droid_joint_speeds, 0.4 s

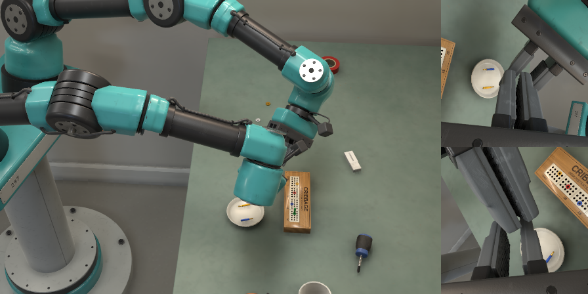R joints -10 63 49 29 75 -66, 769 -19 148, -16 72 -67, 89 -19 -42, 16. L joints -9 65 41 36 79 -52, 790 6 174, -14 -81 -57, -76 -28 59, 4. Camera 1067 -932 1297, -27 61 -74, 92 39 -1

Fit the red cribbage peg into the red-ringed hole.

[0.01, -0.05, -0.01, -0.10, 0.04, 0.04, 0.68, 0.03, -0.04, 0.11, -0.13, -0.16, -0.06, 1.00]
